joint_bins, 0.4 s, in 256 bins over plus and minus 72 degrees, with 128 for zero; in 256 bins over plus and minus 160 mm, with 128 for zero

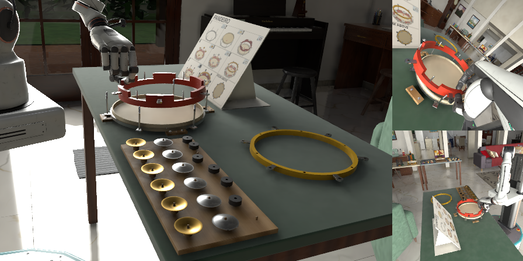R joints -38 28 112 -66 94 119, 467 115 74, -2 -23 -97, 2 -97 23, 0, tips 20 52 155, 26 81 157, 9 64 89, -14 61 79, -31 60 72. Torso joints 489. Base. Camera -146 -936 426, 61 69 -38, 76 -64 6

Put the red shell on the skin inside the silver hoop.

130 129 125 130 131 128 1 129 127 128 128 128 128 128 128 128 128 128 128 128 128 128 128 128 128 128
